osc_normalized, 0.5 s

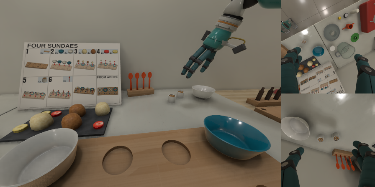R 582 -282 154, 34 20 -92, -52 86 0, 120, tips 0 -69 146, 12 68 146, -12 68 146. L 267 497 349, 21 16 -97, 48 85 24, 126, tips 0 75 145, 12 -74 147, -12 -74 147. Base. Head -7 22. Camera 200 -11 221, 92 -11 -37, -12 -99 0

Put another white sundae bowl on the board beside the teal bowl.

[0.317, -0.544, -0.281, 0.053, -0.140, -0.366, -0.90, 0.000, 0.000, 0.000, 0.000, 0.000, 0.000, 0.000, 0.000, 0.000, 0.000, 0.000, 0.000, 0.000, 0.000, 0.000, -1.00, 0.000, 0.000, 0.000, 0.000, 0.000, 0.000, 0.000, 0.000, 0.000, 0.000, 0.000, 0.000, 0.000, 0.000]
